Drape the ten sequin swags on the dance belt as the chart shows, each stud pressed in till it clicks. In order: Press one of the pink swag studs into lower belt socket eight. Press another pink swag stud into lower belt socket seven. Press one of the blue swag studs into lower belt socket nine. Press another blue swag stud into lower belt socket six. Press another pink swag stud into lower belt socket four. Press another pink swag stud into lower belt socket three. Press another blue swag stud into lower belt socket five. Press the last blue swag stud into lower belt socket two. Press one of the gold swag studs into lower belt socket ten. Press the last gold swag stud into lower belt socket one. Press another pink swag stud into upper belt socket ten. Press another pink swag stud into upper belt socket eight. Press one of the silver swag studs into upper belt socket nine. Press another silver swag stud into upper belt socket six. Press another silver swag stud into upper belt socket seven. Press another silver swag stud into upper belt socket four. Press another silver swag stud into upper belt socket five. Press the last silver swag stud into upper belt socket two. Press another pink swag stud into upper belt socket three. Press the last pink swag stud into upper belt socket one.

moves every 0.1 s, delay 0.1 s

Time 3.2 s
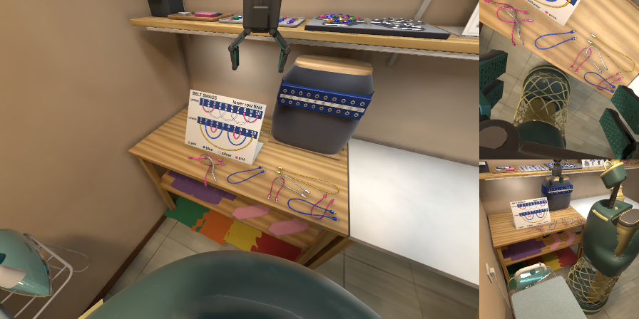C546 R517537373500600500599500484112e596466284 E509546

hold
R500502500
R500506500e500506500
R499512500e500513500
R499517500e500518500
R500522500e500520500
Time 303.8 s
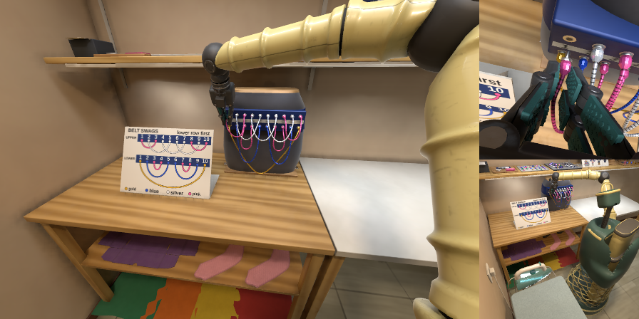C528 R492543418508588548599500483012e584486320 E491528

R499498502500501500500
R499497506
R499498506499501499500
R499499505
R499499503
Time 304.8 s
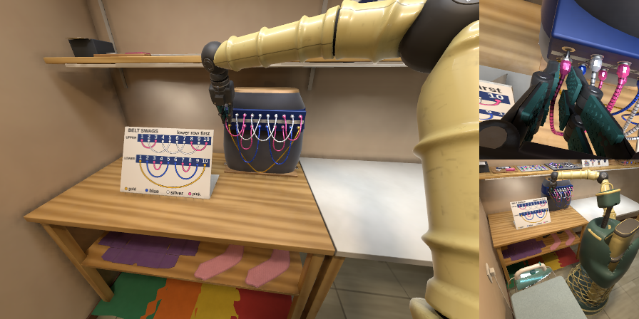C528 R492542421509588547598499482012e582486322 E491528

hold
R499500502
R500500504
R500500504
R500501505
R500501506
R501501506
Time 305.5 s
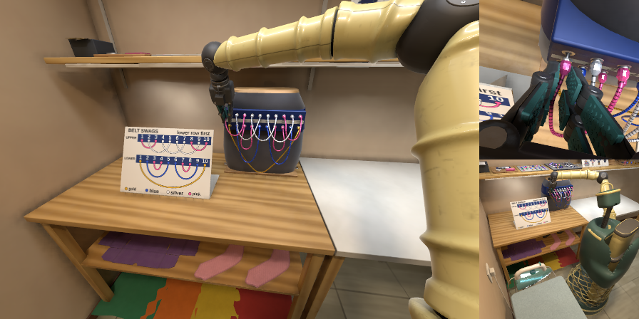C528 R492542422509588546598499482012e581487322 E491528

R501501507
R501502508
hold
hold
R501501504499498500500
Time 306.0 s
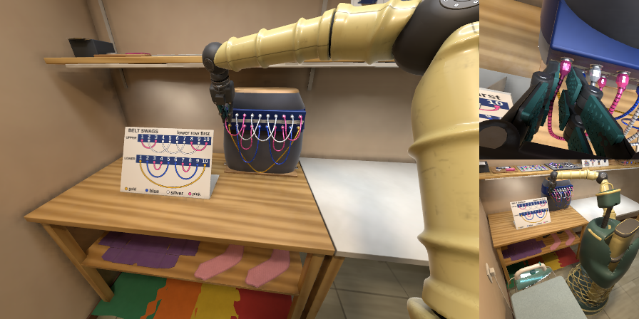C528 R492542424509588546598499482012e580487323 E491528

R502501504498496501500
R502501504499497501500
hold
hold
R500501502500500500510
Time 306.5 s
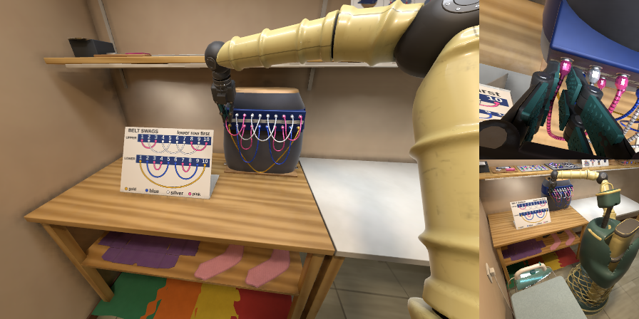C528 R492542424507589545599500486012e582488324 E491528

R500500500e502502501
Re502502501
hold
R499499499
hold
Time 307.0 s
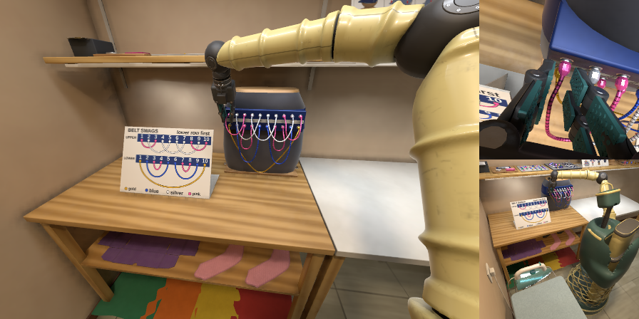C528 R492542424507589545599500486022e582488324 E491528

hold
hold
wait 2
R499492494
R498484486501500500500
R496476469e506486482
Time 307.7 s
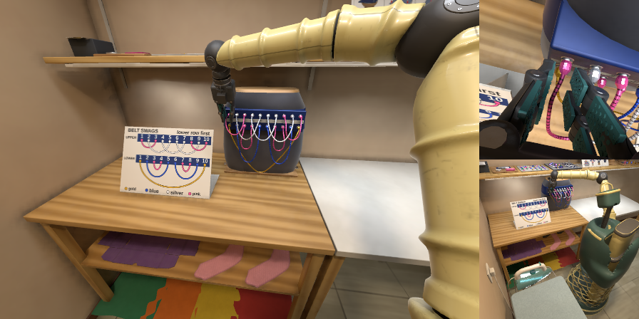C528 R492540423507589545599500485022e582487322 E491528

R495473455501500499500e510482476
R494471447e510480472
R493470444500500500540e509480470
R493464448499500500540e505481470
R494455453499500500540e501482472
